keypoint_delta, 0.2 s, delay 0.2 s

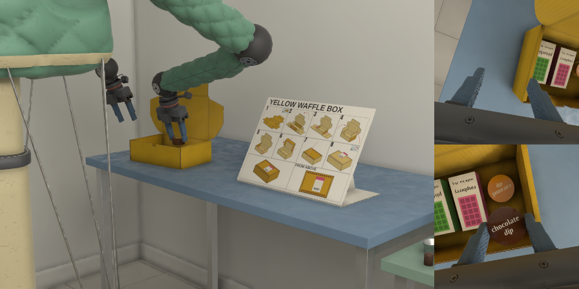R -144 402 2214, 20 95 23, 78 -1 -62, 52. L -353 357 2394, 32 94 14, 77 -18 -61, 64. Base. Camera 509, 0 19 98, 100 1 0

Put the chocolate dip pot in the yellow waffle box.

R500575499504499500497499505 L501499499500501500500501500 B500500500
